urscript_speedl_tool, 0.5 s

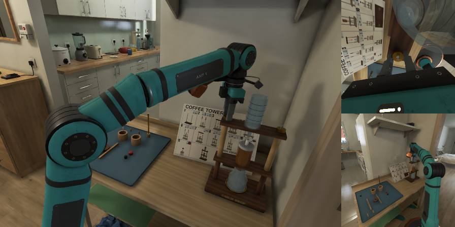R 236 313 640, -1 100 0, 6 0 -100, 29. Base. Camera 676, 2 44 90, 100 -4 0

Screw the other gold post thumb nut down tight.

speedl(in_tool([0.000, 0.000, -0.002, 0.01, 0.00, 2.04]), a=5)
rq_move(212)
set_base([0.000, 0.000, 0.000])
